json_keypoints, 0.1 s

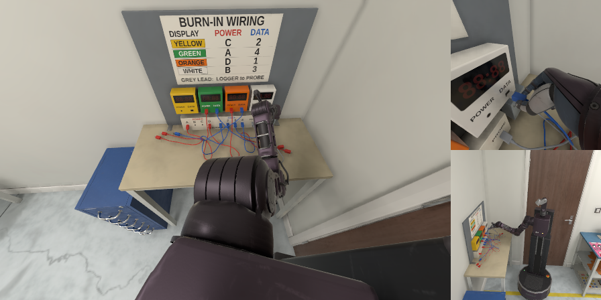R -14 -707 142, 24 -63 -74, -92 -39 3, 5, tips 15 27 104, 13 51 106, 6 38 53, -9 36 47, -18 35 43. Base. Head -78 52. Camera 64 -77 609, 13 -60 -79, -98 -21 0
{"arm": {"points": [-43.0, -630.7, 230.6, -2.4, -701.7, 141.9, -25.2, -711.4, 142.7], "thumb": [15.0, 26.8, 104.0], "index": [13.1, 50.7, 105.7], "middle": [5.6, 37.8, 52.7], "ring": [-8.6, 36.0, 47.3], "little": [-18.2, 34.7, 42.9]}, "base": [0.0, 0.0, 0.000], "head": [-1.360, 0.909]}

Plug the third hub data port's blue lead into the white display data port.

{"arm": {"points": [-40.8, -636.8, 230.9, -2.4, -708.7, 142.3, -20.8, -716.6, 143.0], "thumb": [14.6, 36.3, 101.1], "index": [14.5, 40.0, 102.0], "middle": [5.5, 37.9, 52.7], "ring": [-9.0, 35.5, 46.8], "little": [-17.7, 34.2, 43.3]}}
